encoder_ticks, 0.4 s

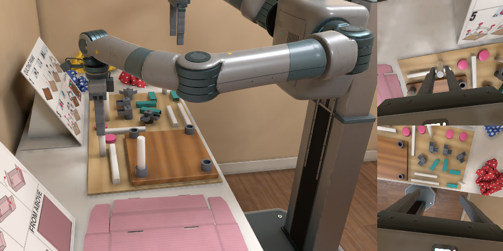R joints 119 61 -95 129 -66 97 -111, 429 -298 296, 0 0 -100, 0 -100 0, 128. L joints 85 12 -83 66 83 -93 52, 726 47 107, 0 0 -100, -3 -100 0, 32. Torso joints 691. Base. Camera 714 1100 640, -21 -87 -45, -97 22 4
3407,2739,969,3516,1300,3152,787,128,3013,2188,1105,2802,2990,989,2639,32,691,0,0,2048

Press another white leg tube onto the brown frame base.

3407,2739,969,3516,1300,3152,787,128,3018,2190,1107,2806,2994,982,2641,0,692,0,0,2048
